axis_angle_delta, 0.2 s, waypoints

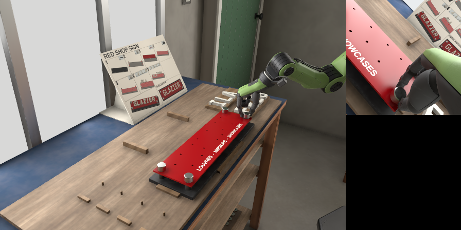R 574 -375 68, 0 0 -100, 74 -68 0, 6, tips 7 32 125, 22 59 126, 6 45 69, -10 42 62. Base. Camera 1312 390 579, -43 -78 -45, -88 48 1

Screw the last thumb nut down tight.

position: 0.0 0.0 0.0; rotation: -0.41 0.09 -0.91 0.6; gripper: 0.0; thumb: 1.1 1.1 -0.3; index: -0.4 -1.1 -0.4; middle: 0.0 0.0 -0.1; ring: 0.0 0.0 0.0
base: -0.1 0.0 0.0
